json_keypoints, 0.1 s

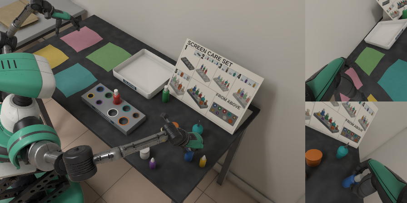R 683 -481 83, 0 0 -100, 100 -9 0, 27, tips 15 26 124, 24 67 125, 7 69 125, -9 41 57, -21 40 52. L 469 382 215, 0 0 -100, -100 0 0, 96, tips 15 12 123, 21 -106 124, 4 -106 125, -13 -107 122, -28 -104 102. Base. Camera 219 -967 1124, 33 57 -75, 87 -49 1
{"right": {"points": [683.3, -480.8, 203.1, 659.2, -479.0, 83.2, 706.3, -483.3, 83.0], "thumb": [15.3, 25.9, 124.0], "index": [23.9, 67.5, 125.1], "middle": [6.5, 68.8, 125.0], "ring": [-9.4, 40.6, 57.3], "little": [-21.0, 39.8, 52.2]}, "left": {"points": [468.8, 381.7, 334.7, 411.2, 381.7, 214.5, 527.2, 381.7, 214.8], "thumb": [15.1, 12.0, 123.1], "index": [21.1, -105.7, 124.2], "middle": [4.0, -106.2, 125.3], "ring": [-12.5, -106.9, 121.6], "little": [-28.1, -104.4, 102.2]}, "base": [0.0, 0.0, 0.000]}

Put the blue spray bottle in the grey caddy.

{"right": {"points": [682.6, -480.2, 231.5, 665.9, -479.2, 111.6, 698.3, -482.1, 111.5], "thumb": [16.3, 39.1, 120.5], "index": [22.8, 60.5, 123.5], "middle": [5.9, 62.3, 123.1], "ring": [-10.0, 41.1, 56.7], "little": [-20.9, 40.3, 51.7]}, "left": {"points": [468.5, 382.0, 334.7, 410.9, 382.0, 214.5, 526.9, 382.0, 214.9]}}
